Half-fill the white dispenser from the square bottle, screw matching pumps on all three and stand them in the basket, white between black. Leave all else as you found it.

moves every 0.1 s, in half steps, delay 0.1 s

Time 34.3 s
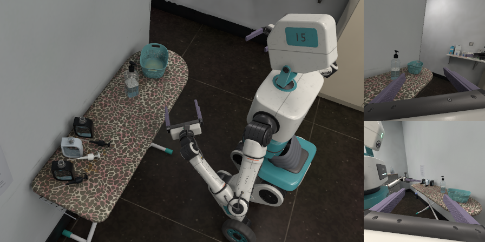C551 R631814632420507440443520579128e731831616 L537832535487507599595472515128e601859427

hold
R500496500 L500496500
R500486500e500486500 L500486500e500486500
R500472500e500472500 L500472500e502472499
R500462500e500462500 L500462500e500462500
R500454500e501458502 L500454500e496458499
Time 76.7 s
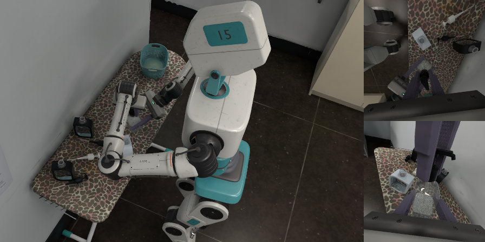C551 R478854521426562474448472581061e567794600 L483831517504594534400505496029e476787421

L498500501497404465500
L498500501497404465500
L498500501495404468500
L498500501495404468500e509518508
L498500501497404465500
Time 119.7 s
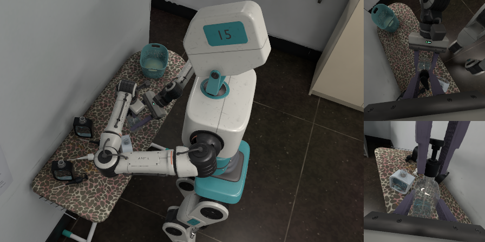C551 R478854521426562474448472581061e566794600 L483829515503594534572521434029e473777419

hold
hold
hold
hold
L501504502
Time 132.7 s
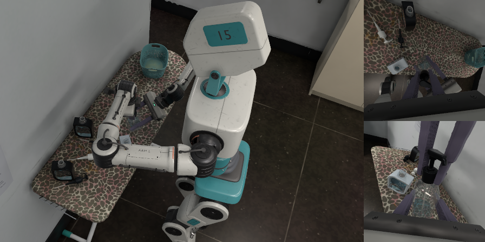C551 R477854521423559477451468581061e567796600 L484832516506595532504468595029e471764420

hold
hold
hold
hold
hold
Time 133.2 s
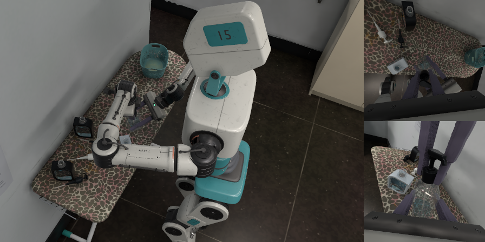C551 R477854521423559477451468581061e567796600 L484832516506595532504468595029e471764420

hold
hold
hold
hold
hold
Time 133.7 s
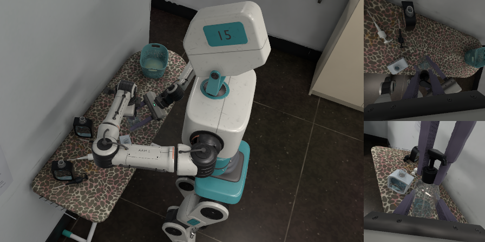C551 R477854521423559477451468581061e567796600 L484832516506595532504468595029e471764420

hold
hold
hold
hold
hold
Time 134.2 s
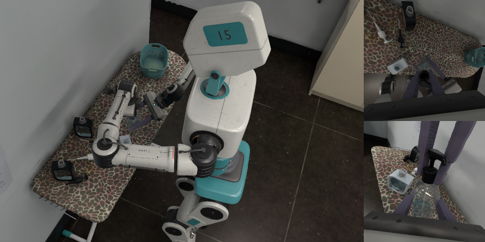C551 R477854521423559477451468581061e567796600 L484832516506595532505468595029e471764420

hold
hold
L501500502505506509540
L501500502505506509540
L501502502506504506540
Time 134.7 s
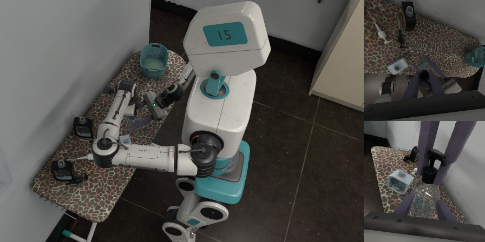C551 R477854521423559477451468581062e567796600 L484832516505595532505468595029e471764420

L499502503506504506540
L499500503504506507540
L500500500504502505529
L500500500
hold
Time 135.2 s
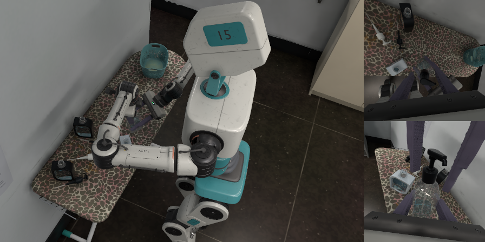C551 R478854521426562474448472581061e566794601 L484832517503594534507466594069e471765419

hold
hold
L500496500
L500482494
L500466487
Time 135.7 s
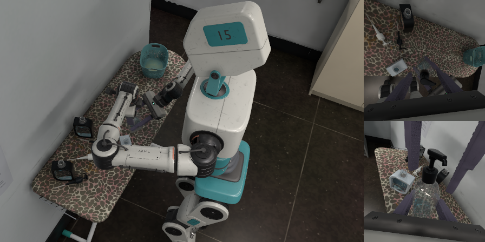C551 R478854521426562474448472581061e566794600 L484831517503594534508465594082e471764419

L497452480501504502500
R501498502 L495446472504508505500e497470465
R499498515499508498500 L495472466513520514500e500484439
R496496531499518496500 L495510461524532526503
R494492544497528497500 L495538460529540535500
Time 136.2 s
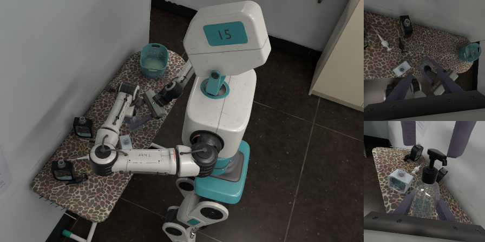C551 R478854523425562477451473583061e566793601 L483822509499591541521460589082e470759410

R494490555496534495500 L495548461530542538500
R495490559496534495500 L495556461530542543500
R493492560497536497500 L495560460531540547500
R493494560497536499500 L495562460528536550500
R494494557497536499500 L495564460526532552500
